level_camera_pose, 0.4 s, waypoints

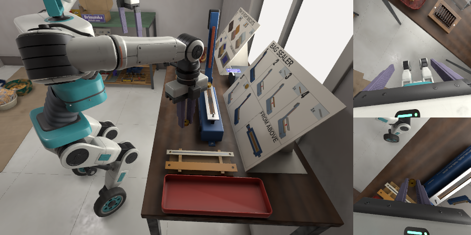R 34 435 473, 1 100 0, 81 0 59, 25. L -223 294 977, 0 100 0, 67 0 -74, 128. Base. Camera 504, 1 66 75, 100 -1 0
R509609368501600500581500559025 L444574494500600500567500426128 B500500500

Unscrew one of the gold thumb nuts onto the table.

R506617367500600500597500524016
